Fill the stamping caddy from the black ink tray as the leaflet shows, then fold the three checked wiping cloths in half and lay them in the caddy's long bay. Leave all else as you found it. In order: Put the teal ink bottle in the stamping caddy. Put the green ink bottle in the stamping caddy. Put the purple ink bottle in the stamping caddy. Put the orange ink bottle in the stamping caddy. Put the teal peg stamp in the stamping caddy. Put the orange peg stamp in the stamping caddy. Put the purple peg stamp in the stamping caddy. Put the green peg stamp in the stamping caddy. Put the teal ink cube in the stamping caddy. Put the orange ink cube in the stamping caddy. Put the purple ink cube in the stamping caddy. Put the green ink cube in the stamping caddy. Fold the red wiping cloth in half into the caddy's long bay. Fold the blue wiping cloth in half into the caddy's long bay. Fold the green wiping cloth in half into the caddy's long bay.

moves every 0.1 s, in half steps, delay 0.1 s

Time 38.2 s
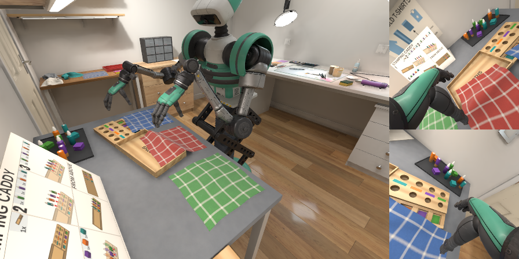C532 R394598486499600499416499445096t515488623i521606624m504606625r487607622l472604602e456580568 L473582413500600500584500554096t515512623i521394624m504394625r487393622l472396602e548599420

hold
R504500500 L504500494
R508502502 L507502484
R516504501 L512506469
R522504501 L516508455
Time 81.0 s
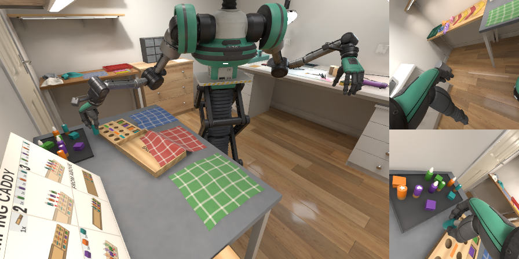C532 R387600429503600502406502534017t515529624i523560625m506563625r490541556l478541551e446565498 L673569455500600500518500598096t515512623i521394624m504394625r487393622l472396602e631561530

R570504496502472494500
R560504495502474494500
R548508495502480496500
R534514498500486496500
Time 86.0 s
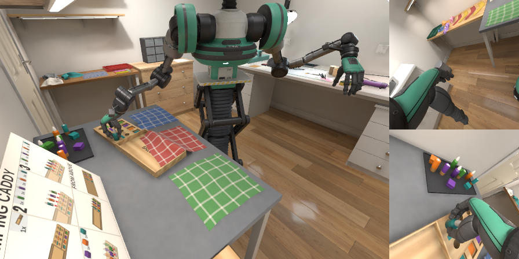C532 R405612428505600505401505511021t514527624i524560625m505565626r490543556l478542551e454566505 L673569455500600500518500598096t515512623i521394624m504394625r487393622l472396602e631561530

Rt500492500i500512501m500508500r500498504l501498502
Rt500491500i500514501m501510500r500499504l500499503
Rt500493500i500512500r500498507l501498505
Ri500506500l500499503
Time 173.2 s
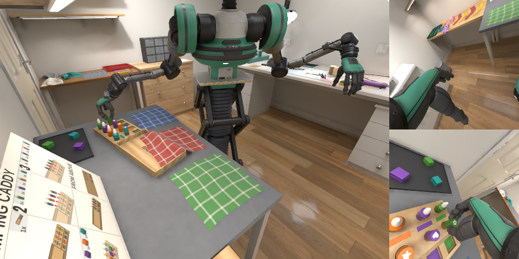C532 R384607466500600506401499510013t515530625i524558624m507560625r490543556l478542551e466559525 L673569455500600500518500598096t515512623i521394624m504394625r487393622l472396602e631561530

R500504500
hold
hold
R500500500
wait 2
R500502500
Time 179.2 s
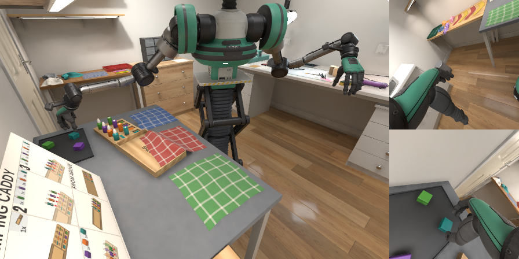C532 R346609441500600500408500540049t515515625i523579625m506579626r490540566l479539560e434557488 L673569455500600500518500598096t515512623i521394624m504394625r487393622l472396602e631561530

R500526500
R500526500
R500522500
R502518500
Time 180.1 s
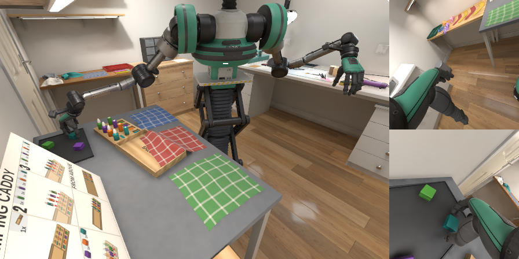C532 R346617441500600500408500540052t515513625i523580625m506581626r490540566l479539560e435558486 L673569455500600500518500598096t515512623i521394624m504394625r487393622l472396602e631561530

Rt500507500i500495500m500494500
Rt500507500
Rt500505500i500495500m500494500
Rt500505500i500495500m500494500
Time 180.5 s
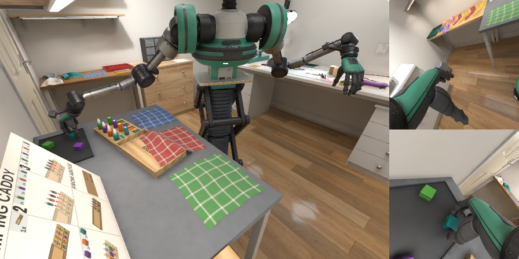C532 R346617441500600500408500540039t515520625i523575625m506574626r490540566l479539560e435558486 L673569455500600500518500598096t515512623i521394624m504394625r487393622l472396602e631561530

Rt500505500i500495500m500494500
Rt500505500i500495500m500494500
Rt500502499i500495500m500499499
Rt500502499i500499500m500498499
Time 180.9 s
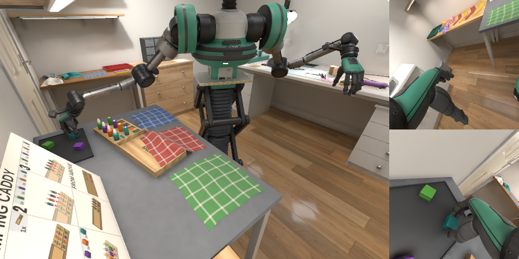C532 R346617441500600500408500540031t515523625i523570625m506570626r490540566l479539560e435558486 L673569455500600500518500598096t515512623i521394624m504394625r487393622l472396602e631561530

Rt501509498i500498499m500496498r500500499l500500499
Rt501516497i500495499m500493498r500500497l501500497
Rt502520495i499492498m500491497
Rt501518495r500500497
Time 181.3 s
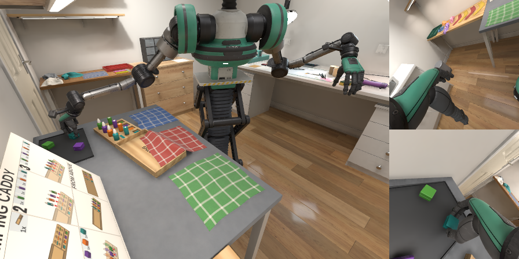C532 R346617441500600500408500540029t515525624i524570625m507569625r490540563l479539557e435558486 L673569455500600500518500598096t515512623i521394624m504394625r487393622l472396602e631561530

R500498500m499490497r500500497l501500497
R500490500i499491498
R502478500r500500497
R506462500r500500497l500500498
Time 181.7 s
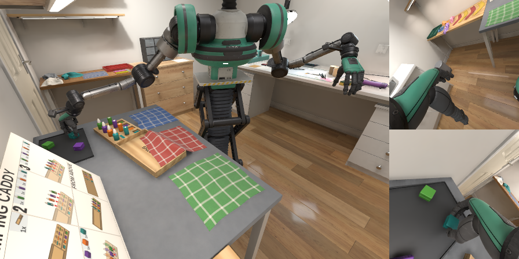C532 R346615441500600500408500540029t515525624i523569625m506569625r490540561l480539555e435558486 L673569454500600500518500598096t515512623i521394624m504394625r487393622l472396602e631561530

R514452501
R534446504
R556446507r499501498l500501498e521506545
R573442510e527508551
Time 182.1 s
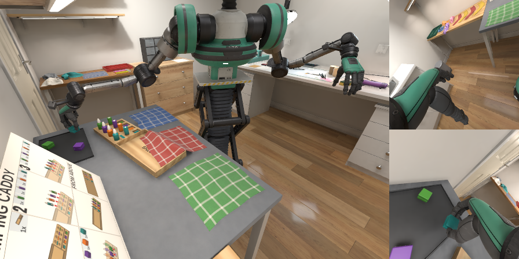C532 R353604442499600500408499540029t515525624i523569625m506569625r490540558l479539553e437559493 L673569454500600500518500598096t515512623i521394624m504394625r487393622l472396602e631561530

R583442509500502498500e531512546
R595460511500508498500e538520540
R603480512500514498500r500502499l500501499e546524533
R609494512498518498500e552526527
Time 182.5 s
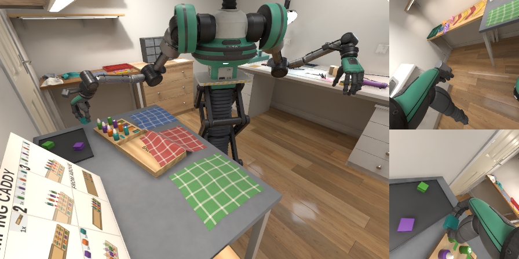C532 R369596444499600500410499543029t515525624i523569625m506569625r490541557l479540552e443561500 L673569455500600500518500598096t515512623i521394624m504394625r487393622l472396602e631561530

R609498512498520498500e551524523
R609500512500522498500e551522519
R607500512500522500500e551520515
R597502511500518500500e547518513
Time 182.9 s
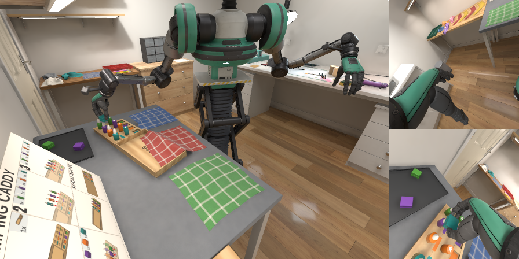C532 R391595446499600498417500555029t515525624i523569625m506569625r490542556l478541551e454566505 L673569455500600500518500598096t515512623i521394624m504394625r487393622l472396602e631561530

R587502509500516498500e552524503
R583506509500514498500e597544473
R589514509500510498500e611540478
R593526509e586516505
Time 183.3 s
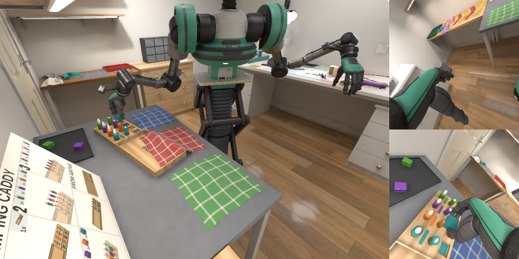C532 R412596449499600497424501564029t515525624i523569625m506569625r490542556l478541551e474574504 L673569455500600500518500598096t515512623i521394624m504394625r487393622l472396602e631561530

R577538508e540492536
R552550507e508482544
R524554505e490480535
R508552502e485486523
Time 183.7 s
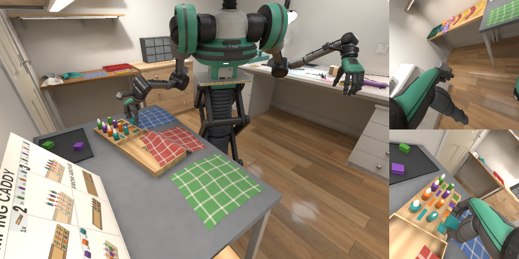C532 R424606450499600498424500565029t515525624i523569625m506569625r490542556l478541551e478571512 L673569455500600500518500598096t515512623i521394624m504394625r487393622l472396602e631561530

R502540500e491492511
R502528500e498498504
R500520500e504500500
R500516500e504500500
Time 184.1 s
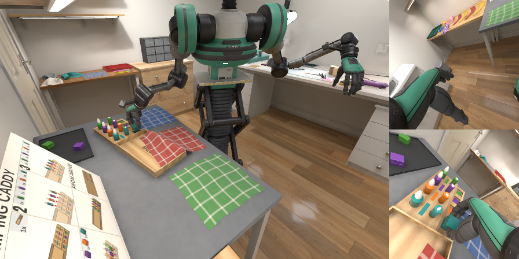C532 R424612450499600498424501565029t515525624i523569625m506569625r490542556l478541551e477570514 L673569454500600500518500598096t515512623i521394624m504394625r487393622l472396602e631561530

hold
hold
R500500500
hold
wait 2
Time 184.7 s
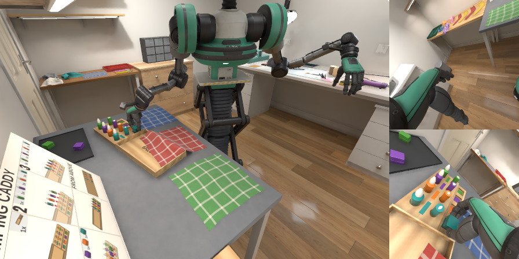C532 R424614450499600498424501565029t515525624i523569625m506569625r490542556l478541551e478570513 L673569455500600500518500598096t515512623i521394624m504394625r487393622l472396602e631561530

R498502500
R498502500502500502500
R498502498
R500500498502500500500
R500500500502500500500
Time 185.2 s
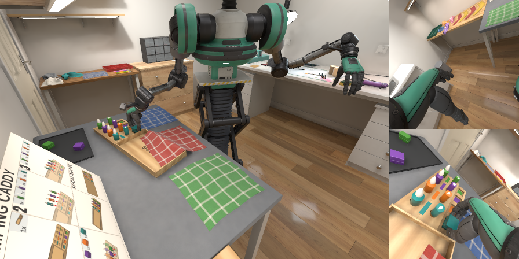C532 R423614450499600499424500565029t515525624i523569625m506569625r490542556l478541551e477570513 L673569455500600500518500598096t515512623i521394624m504394625r487393622l472396602e631561530

hold
hold
R498502500
R498504500
R500504498
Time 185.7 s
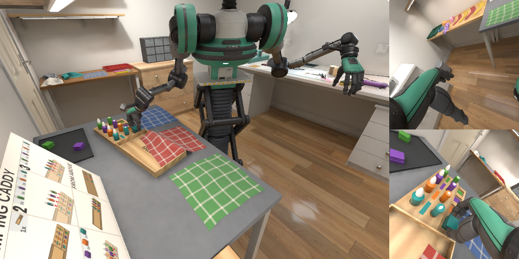C532 R423615450499600500424499565029t515525624i523569625m506569625r490542556l478541551e477570513 L673569455500600500518500598096t515512623i521394624m504394625r487393622l472396602e631561530

R500504500
R500504500
R500504500
R500504500
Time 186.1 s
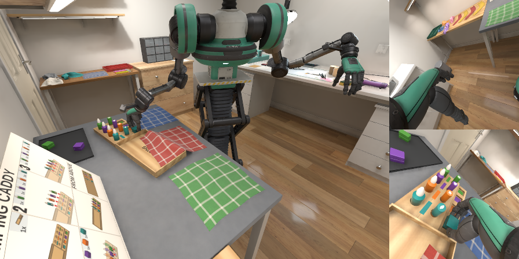C532 R423615450499600500424499565029t515525624i523569625m506569625r490542556l478541551e477571513 L673569455500600500518500598096t515512623i521394624m504394625r487393622l472396602e631561530

hold
hold
R500498500t500517496r500501500l500501500
hold
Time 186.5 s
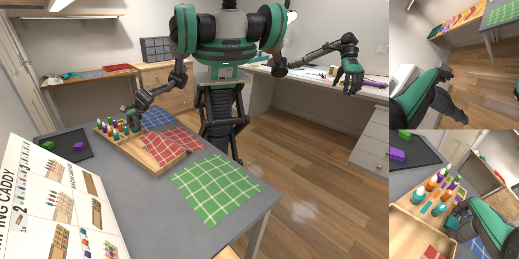C532 R423616450499600500424499565029t515525624i523569625m506569625r490543556l478541551e477571513 L673569455500600500518500598096t515512623i521394624m504394625r487393622l472396602e631561530

hold
R500500500
R500502500
R500504500
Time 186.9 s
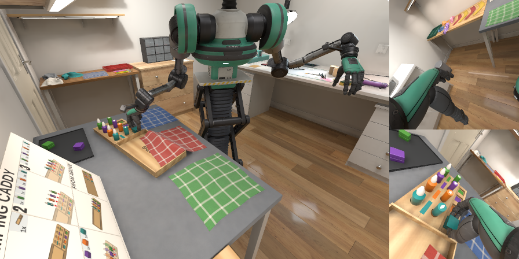C532 R423616450499600500424499565029t514525624i523569625m506569625r490543556l478542551e477571513 L673569455500600500518500598096t515512623i521394624m504394625r487393622l472396602e631561530

R500504500
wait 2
Rt501513497i499493498m500493498
Rt500504499i500498499m500498499
Rt500499500i500501500m500501500
Rt500499500i500502500m500501500
Rt500498500i500502500m500502500
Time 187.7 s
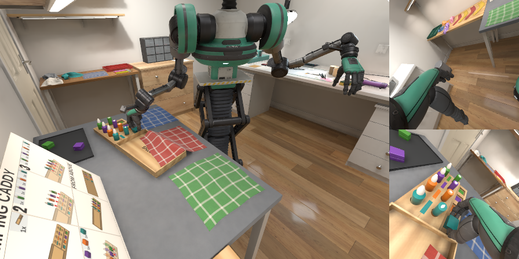C532 R423617450499600500424499565031t514524624i524570625m506570625r490543556l478542551e477571513 L673569455500600500518500598096t515512623i521394624m504394625r487393622l472396602e631561530

Rt500497500i500502500m500502500
Ri500502500m500502500
Rt500496500i500501500
hold
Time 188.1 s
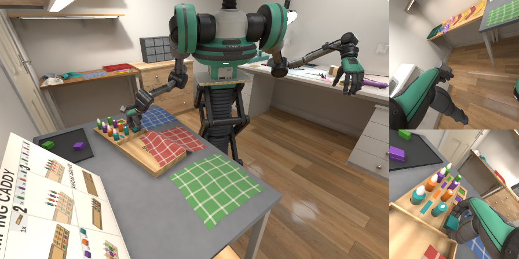C532 R423617450499600500424499565034t514523624i523572625m506572626r490543556l478542551e477571513 L673569455500600500518500598096t515512623i521394624m504394625r487393622l472396602e631561530

Rt500495500
hold
Rt500495501
Rt500494501
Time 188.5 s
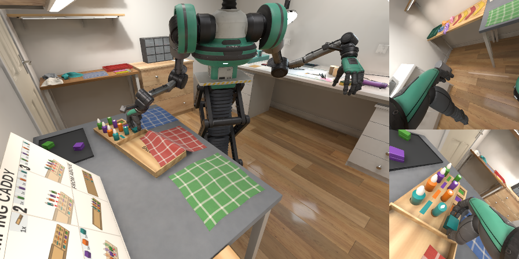C532 R423617450499600500424499565035t514523624i524573625m506573626r490543556l478542551e477571513 L673569455500600500518500598096t515512623i521394624m504394625r487393622l472396602e631561530

hold
R502492498
R502482498t500494501
R502476498t499494500
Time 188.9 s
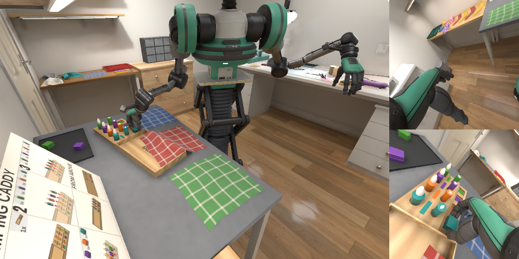C532 R423615450499600500424499565037t514521624i524573625m506573626r490543556l478542551e477571513 L673569455500600500518500598096t515512623i521394624m504394625r487393622l472396602e631561530

R500472498
R500460500
R500448500t501502500r500499502l500499501
R498438498500498500500t501504500r500500504l501498505e509510483
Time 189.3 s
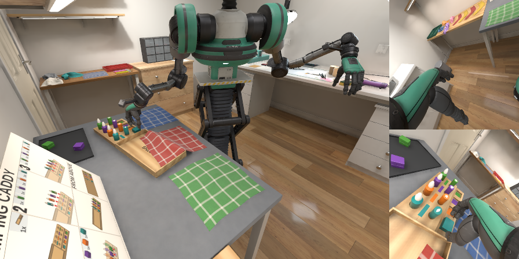C532 R423607450498600500424499565041t514517624i524573625m506573626r490543556l478542551e476571512 L673569455500600500518500598096t515512623i521394624m504394625r487393622l472396602e631561530

R494436494r500499504l500498503e543528453
R477452479500490500500t501503500r500497504l501498505e521526447
R456474458502482500500r500497504l500500503
R431490442502472500500r500498504l500500503
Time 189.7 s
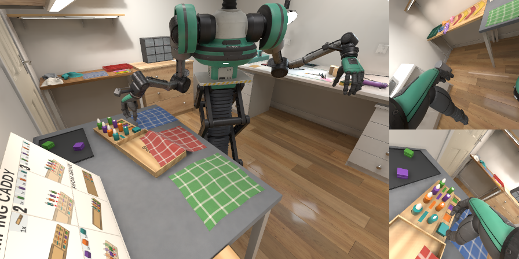C532 R419597446499600500419499559037t515521624i523573625m506573626r490540562l478539556e478575504 L674569455500600500518500598096t515512623i521394624m504394625r487393622l472396602e631561530

R418498432500468498500r500500502l500500502
R414500427500464500500r500500502
R414500425500464500500r500500502l501500501
R414500425498464500500l501500501
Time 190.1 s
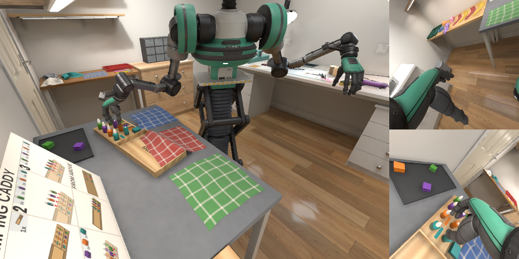C532 R401597431500600501408499538037t515521624i524573625m506573626r490540565l478539558e464574494 L673569455500600500518500598096t515512623i521394624m504394625r487393622l472396602e631561530

R414500425498464500500r500501501
R412500425498464500500
R412500425498464500500
R412502425498464502500
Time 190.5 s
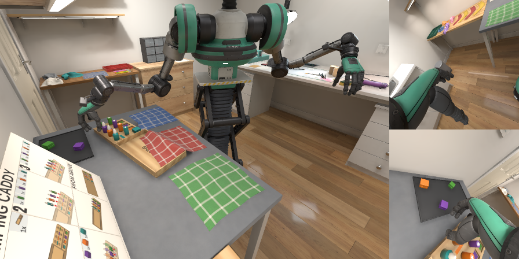C532 R385597418500600500401500517037t515521624i523573625m506573626r490540566l479539559e454572486 L673569455500600500518500598096t515512623i521394624m504394625r487393622l472396602e631561530

R414506425498464502500
R416518427498464500500
R420530428498466500500
R426536436498468502500
